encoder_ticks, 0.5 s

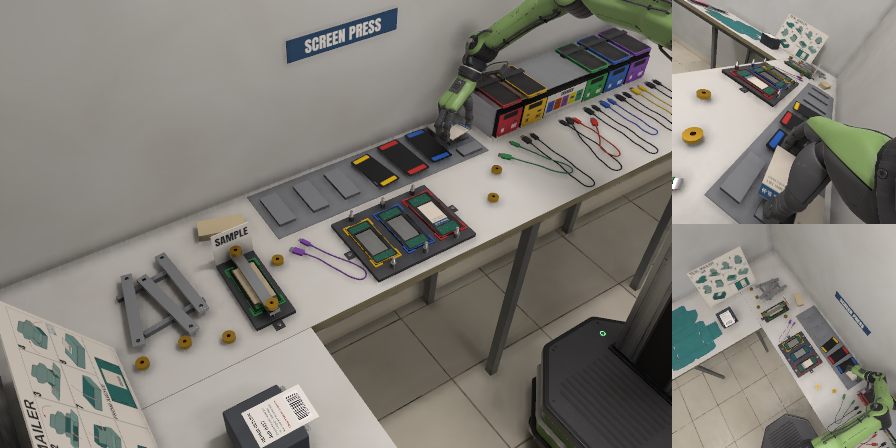R joints -56 79 54 45 78, 217 -640 50, -3 11 -99, 99 11 -2, 73, tips 15 2 125, 24 90 126, 6 91 126, -10 41 60. Torso joints 759. Base. Camera 1258 428 1128, -37 -61 -70, -85 53 -1
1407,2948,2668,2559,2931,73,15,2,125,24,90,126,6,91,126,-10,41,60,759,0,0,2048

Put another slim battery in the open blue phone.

1381,3054,2725,2641,2838,58,15,7,125,23,86,126,6,89,125,-10,41,60,761,0,0,2048
